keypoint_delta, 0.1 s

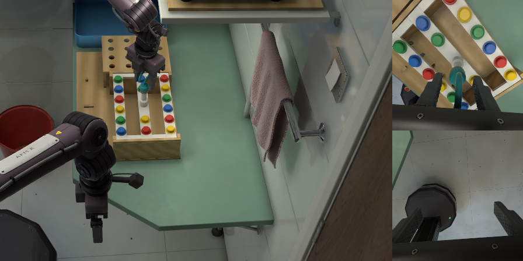R -107 1254 798, 0 100 0, 10 0 -99, 110. L -25 1379 1362, 0 100 0, 78 0 -63, 47. Base. Camera 2317, 7 76 65, 100 -9 0

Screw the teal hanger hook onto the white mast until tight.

R500500500 L500500500514500489486500511 B500500500
